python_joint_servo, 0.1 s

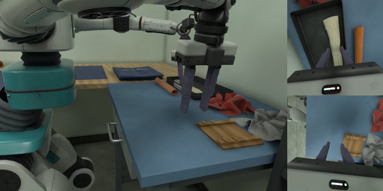R joints 105 68 -99 105 -77 88 -50, 436 -320 911, 1 14 -99, 100 -5 0, 46. L joints 96 4 -107 38 -78 77 -60, 665 102 861, 16 -1 -99, -99 5 -16, 44. Torso joints 290. Base. Camera 163 -715 1087, 30 90 -31, 95 -31 3
right.servo_j([1.835, 1.181, -1.728, 1.826, -1.341, 1.538, -0.877])
right.gripper.move(0.046)
left.servo_j([1.668, 0.077, -1.861, 0.658, -1.366, 1.337, -1.051])
left.gripper.move(0.044)
torso.move(0.290)
base.move(0.000, 0.000, 0.000)

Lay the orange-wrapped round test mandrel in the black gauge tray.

left.servo_j([1.703, 0.094, -1.852, 0.689, -1.360, 1.365, -1.039])
